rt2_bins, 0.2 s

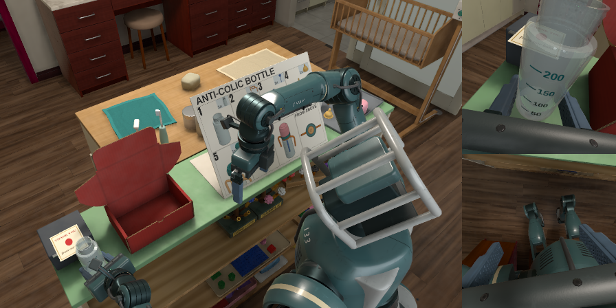R 283 52 287, 0 0 -100, 0 -100 0, 110. L 587 349 48, 92 -11 -39, -11 -99 1, 52. Base. Camera 6 560 928, 40 -60 -69, -83 -55 0

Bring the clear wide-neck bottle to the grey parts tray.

0 128 128 128 128 128 128 0 119 115 160 128 128 123 157 128 128 128
